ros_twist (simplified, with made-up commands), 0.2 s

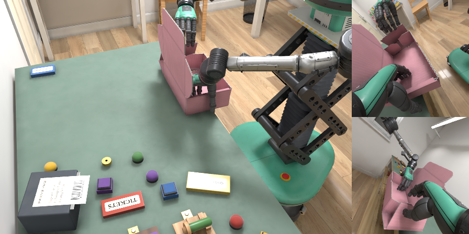R 467 -147 901, 17 45 -88, 30 82 48, 43, tips 16 26 126, 21 79 127, 4 89 125, -12 94 122, -28 95 107. L 515 91 822, -6 9 -99, -8 99 9, 84, tips 15 3 124, 21 -96 125, 4 -96 125, -13 -97 122, -27 -97 106. Base. Camera 886 799 1482, -26 -69 -68, -93 36 0

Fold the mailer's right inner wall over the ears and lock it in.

right_twist: {linear: {x: 0.043, y: 0.077, z: -0.017}, angular: {x: -0.51, y: 0.14, z: 0.43}}
right_gripper: {position: 0.029}
right_thumb: {thumb_x: -0.004, thumb_y: -0.056, thumb_z: 0.000}
right_index: {index_x: 0.000, index_y: -0.015, index_z: -0.004}
right_middle: {middle_x: 0.000, middle_y: -0.050, middle_z: -0.001}
right_ring: {ring_x: 0.000, ring_y: -0.050, ring_z: 0.000}
right_little: {little_x: 0.000, little_y: -0.042, little_z: 0.010}
left_twist: {linear: {x: 0.000, y: 0.000, z: 0.000}, angular: {x: 0.00, y: 0.00, z: 0.00}}
left_gripper: {position: 0.093}
left_thumb: {thumb_x: 0.000, thumb_y: 0.000, thumb_z: 0.000}
left_index: {index_x: 0.000, index_y: 0.000, index_z: 0.000}
left_middle: {middle_x: 0.000, middle_y: 0.000, middle_z: 0.000}
left_ring: {ring_x: 0.000, ring_y: 0.000, ring_z: 0.000}
left_little: {little_x: 0.000, little_y: 0.000, little_z: 0.000}
cmd_vel: {linear: {x: 0.000, y: 0.000}, angular: {z: 0.00}}
